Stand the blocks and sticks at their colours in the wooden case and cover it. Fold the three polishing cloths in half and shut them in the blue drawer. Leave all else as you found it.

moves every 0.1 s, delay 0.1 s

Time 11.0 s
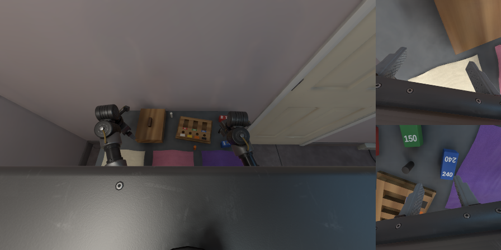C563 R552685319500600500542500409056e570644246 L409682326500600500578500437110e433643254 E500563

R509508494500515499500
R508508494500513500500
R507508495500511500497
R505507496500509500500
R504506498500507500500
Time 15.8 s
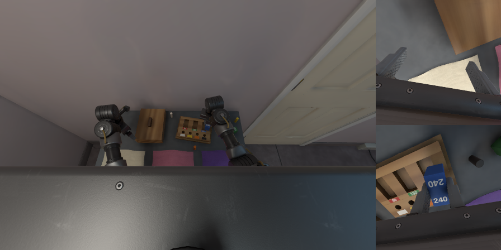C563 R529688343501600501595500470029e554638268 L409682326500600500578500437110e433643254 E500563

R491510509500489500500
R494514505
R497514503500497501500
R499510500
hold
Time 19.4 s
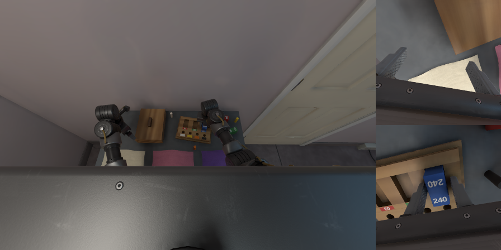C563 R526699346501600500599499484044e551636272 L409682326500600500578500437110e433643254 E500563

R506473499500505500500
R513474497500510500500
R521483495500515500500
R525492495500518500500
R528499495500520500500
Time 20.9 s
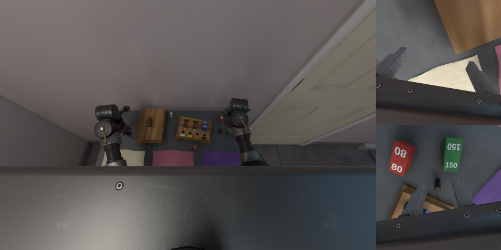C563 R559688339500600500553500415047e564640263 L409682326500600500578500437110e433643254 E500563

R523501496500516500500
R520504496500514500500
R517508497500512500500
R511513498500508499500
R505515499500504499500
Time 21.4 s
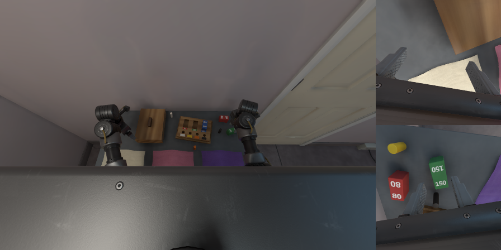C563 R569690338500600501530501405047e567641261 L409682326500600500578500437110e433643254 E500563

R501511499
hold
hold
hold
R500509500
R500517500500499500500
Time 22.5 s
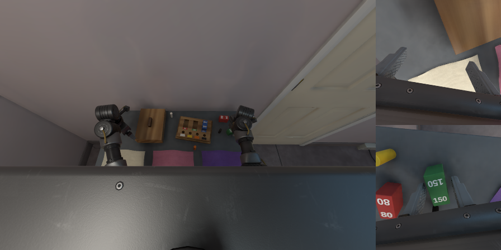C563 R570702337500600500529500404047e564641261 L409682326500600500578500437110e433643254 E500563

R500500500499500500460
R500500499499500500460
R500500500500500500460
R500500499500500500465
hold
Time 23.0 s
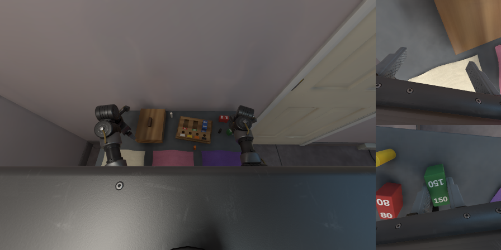C563 R570702337500600500529500404029e564641261 L409682326500600500578500437110e433643254 E500563

R500500500
hold
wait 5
Re502501495
hold
hold
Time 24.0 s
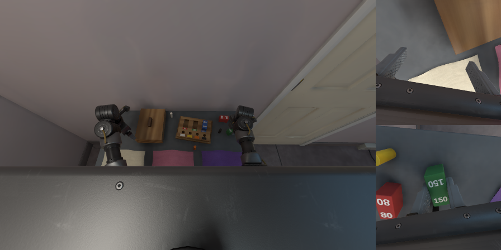C563 R570702337500600499529499404029e564641261 L409682326500600500578500437110e433643254 E500563

hold
Re503500500
hold
Re504499504
hold
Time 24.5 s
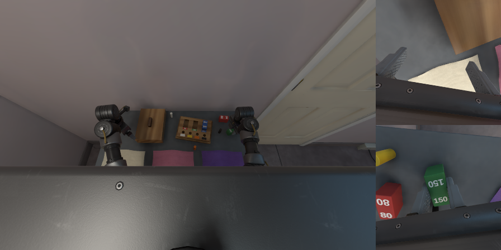C563 R570702337500600500529500404029e565641260 L409682326500600500578500437110e433643254 E500563

R501497500e503498507
R501488500e496499505
R500476500500499500500e488499504
R496464500500498501500
R489462502500495500500
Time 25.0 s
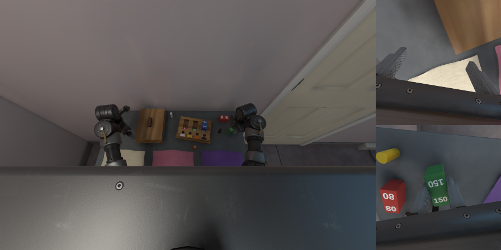C563 R570695337500600500530500405029e564641262 L409682326500600500578500437110e432643254 E500563

R478471504500489500500
R469484506500483500500
R464494507500480500500
R464499507499480500500
R463500507500481500500
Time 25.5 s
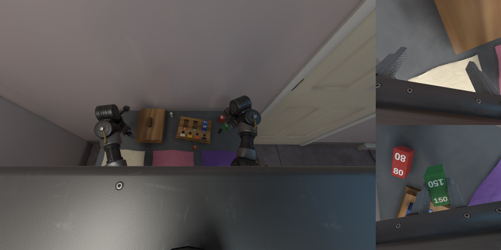C563 R557685339500600500552500414029e554639265 L409682326500600500578500437110e433643254 E500563

R463500507500481501500
R463500507500481501500
R463500507500480500500
R464499507500480500500
R464500507500481500500
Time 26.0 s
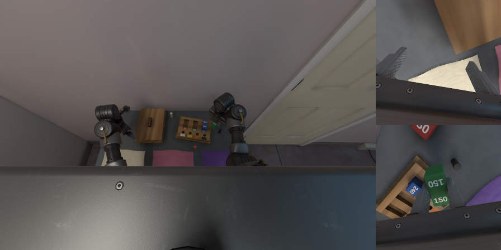C563 R539685343500600500577500436029e550637270 L409682326500600500578500437110e433643254 E500563

R464500507500481501500
R464500507500481501500
R464499507500481501500
R465499507500482500500
R468500506500483500500
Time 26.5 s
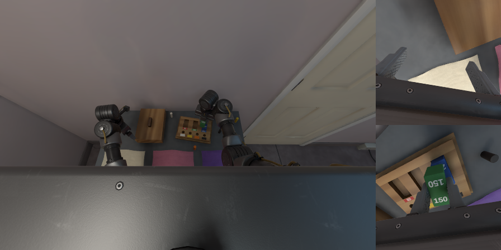C563 R523686346500600500592500462029e546633277 L409682326500600500578500437110e433643254 E500563

R473504505500485501500
R481512504500489501500
R488519502500494501500
R495521501
R500517500e509497507
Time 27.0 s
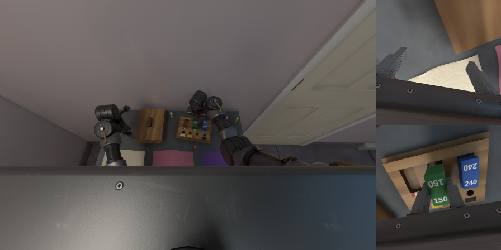C563 R510691349500600499599500483029e545629284 L409682326500600500578500437110e433643254 E500563

R501509500501500500500
hold
hold
hold
R499499499
R498500499
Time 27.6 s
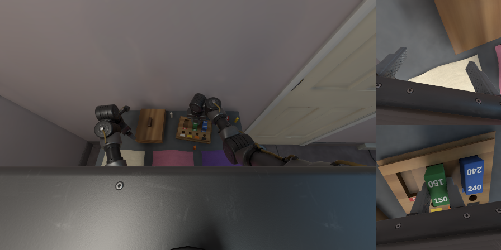C563 R511694349500600500599500484029e548629286 L409682326500600500578500437110e433643254 E500563

R499501499
R500503500
R500504500
R500504500
R500507500
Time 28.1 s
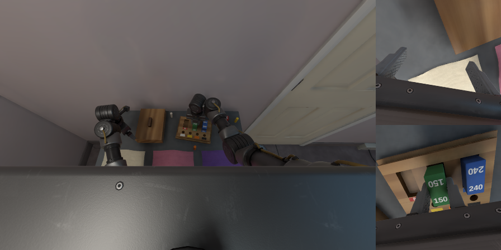C563 R510695349499600500599500484029e547629286 L409682326500600500578500437110e433643254 E500563

R501507500
R500505500
R500504500
R500503500
R500502500
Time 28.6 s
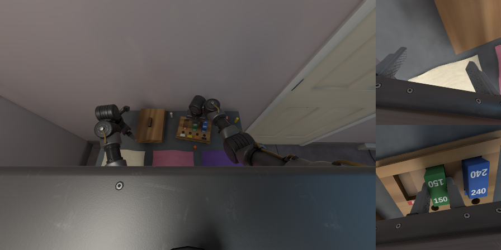C563 R510698348500600500599500484029e548628287 L409682326500600500578500437110e433643254 E500563

hold
R500501500
hold
hold
R500500500500500500515
hold
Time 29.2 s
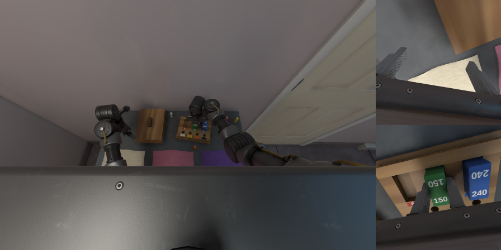C563 R510699349500600500599500484029e549628287 L409682326500600500578500437110e433643254 E500563

hold
hold
hold
hold
R500490500
R500480500500501500500
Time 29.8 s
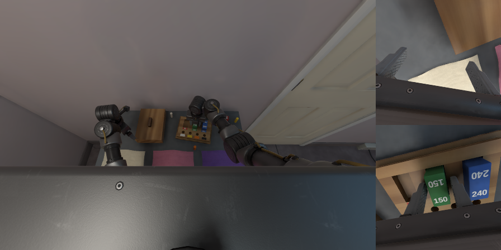C563 R510699349500600500599500484044e549628287 L409682326500600500578500437110e433643254 E500563

R504472501500504500500
R510473501500508499500
R517482503499513499500
R520492505499517500500
R523499505500519500500
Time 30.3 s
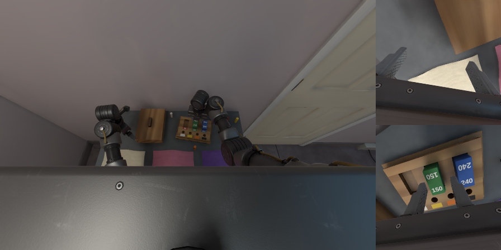C563 R514688349500600500596500474044e546630283 L409682326500600500578500437110e433643254 E500563

R523500505500520500500
R523500505500520500500
R522500506500519500500
R522500506500519499500
R522500505500519499503
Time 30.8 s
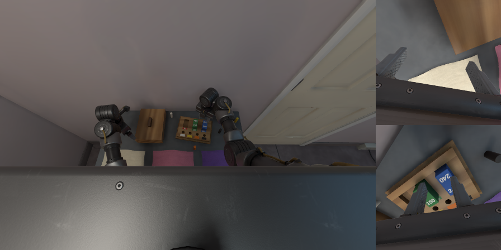C563 R525688352499600500582500443044e549632282 L409682326500600500578500437110e433643254 E500563

R522500505500519500500
R523501505500519500500
R522501505500519500500
R523500505500520499500
R522500506500520500500
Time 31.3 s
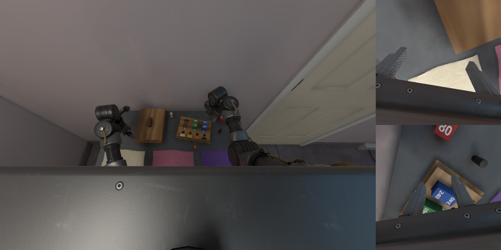C563 R536688355500600499559500420047e553632281 L409682326500600500578500437110e433643254 E500563

R522500506500519500500
R523501505500519500500
R523500505500519499500
R522500505501519499500
R521500505501518500500
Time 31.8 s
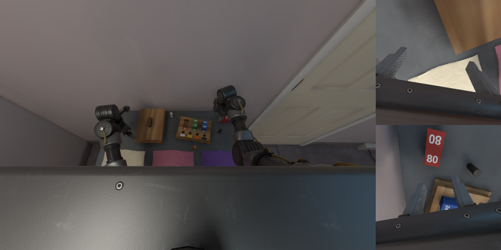C563 R547688357500600499529499404047e557633282 L409682326500600500578500437110e433643254 E500563

R520501505500517500500
R518501505500516500500
R515504504500513500500
R513508503500511500500
R509513502500507500500
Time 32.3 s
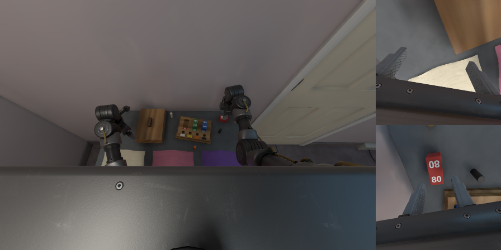C563 R556689360500600500501500400047e561632283 L409682326500600500578500437110e433643254 E500563

R505515501500504499500
R501511500
R500504500
hold
hold
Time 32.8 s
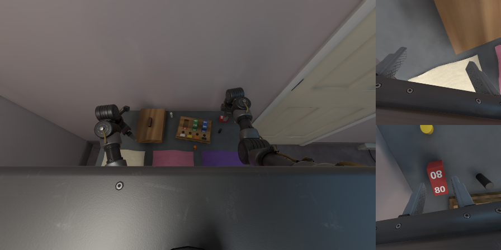C563 R559694360500600499494499400047e563632284 L409682326500600500578500437110e433643254 E500563

hold
R500509499
R500517499501500501500
R501521499e506499502
R501518500
R501511500
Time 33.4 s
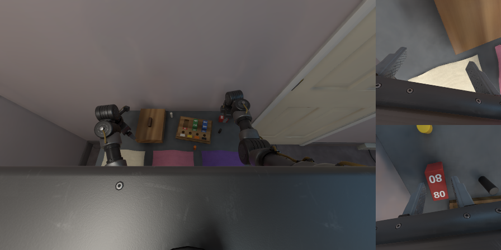C563 R559699360500600500494500400047e564632284 L409682326500600500578500437110e433643254 E500563

hold
hold
R500499500500499500460
R500499500500499500460
R500500500500500500460
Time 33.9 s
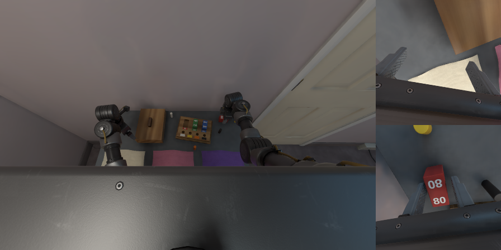C563 R559702360500600500494500400047e565631284 L409682326500600500578500437110e433643254 E500563

R500500500500500500460
R500500499500500500470
hold
hold
R500500500
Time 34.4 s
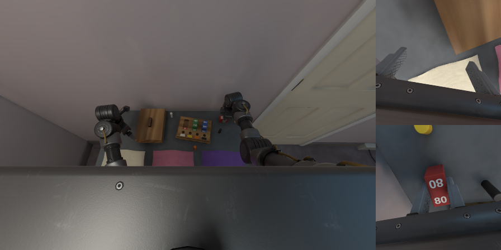C563 R559702360500600500495500400029e565631284 L409682326500600500578500437110e433643254 E500563

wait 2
R500490500
R500478500
R496465500500498500500
R492460499500495500500
R482468498500489500500
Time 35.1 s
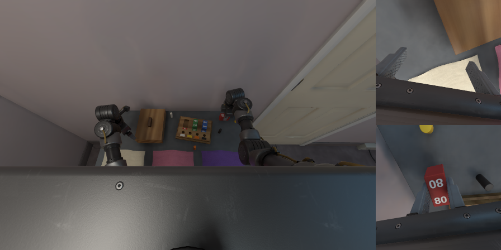C563 R558692360499600501496501400029e563632283 L409682326500600500578500437110e432643254 E500563

R474483497500483500500
R470494496499480499500
R469498496499480500500
R470499496500480500500
R469500496500480500500
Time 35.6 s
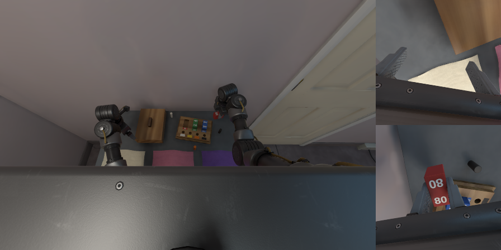C563 R545686358500600500526500403029e557632282 L409682326500600500578500437110e433643254 E500563

R469500495500480500500
R469500496500480501500
R469500496500480501500
R469500496500480500500
R469500495500480500500
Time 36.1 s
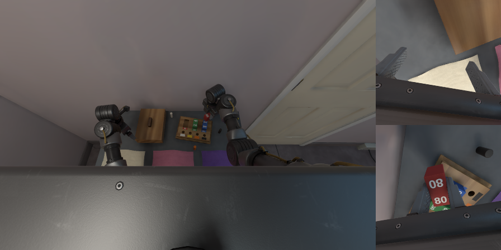C563 R530686356500600500557500418029e551631283 L409682326500600500578500437110e433643254 E500563

R470500495500480500500
R470500495500480500500
R469499496500480500500
R469499496500480501500
R469499496500480501500
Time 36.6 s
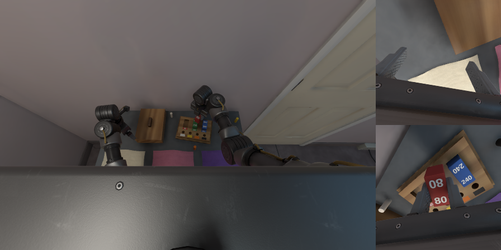C563 R514686354500600500582500443029e546629285 L409682326500600500578500437110e433643254 E500563

R470500495500481500500
R470500496500481500500e489489512
R472500497500482500500e490487515
R475502496500483500500e492487515
R480510497500487500500
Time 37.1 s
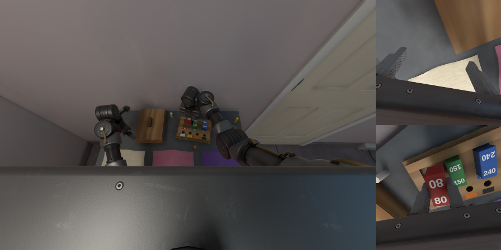C563 R500686352500600500596500472029e540624290 L409682326500600500578500437110e433643254 E500563

R486517498500491501500
R494520498
R498518499
R500512500500500500500
hold
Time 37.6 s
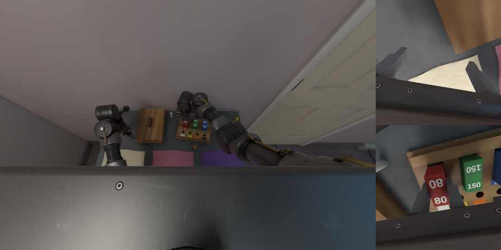C563 R495694351500600500599500483029e539621294 L409682326500600500578500437110e433643254 E500563

hold
hold
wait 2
R501500500
R501501500
R500503500
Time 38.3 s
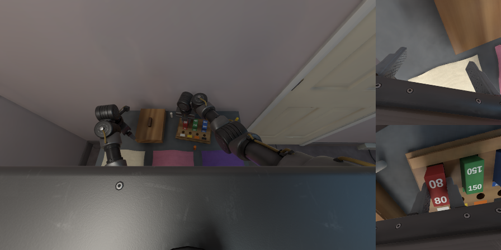C563 R495694351500600500599500483029e539620295 L409682326500600500578500437110e433643254 E500563

R500504500
R500504500
R500505500
R500506500
R500505500
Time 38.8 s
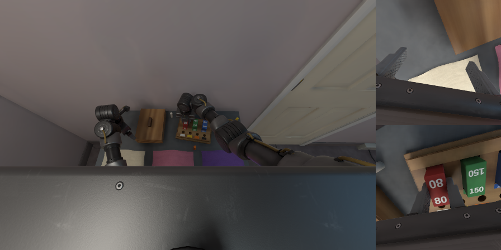C563 R495697351500600500599500483029e539620295 L409682326500600500578500437110e433643254 E500563

R500505500
R500504500
R500503500
R500501499
hold
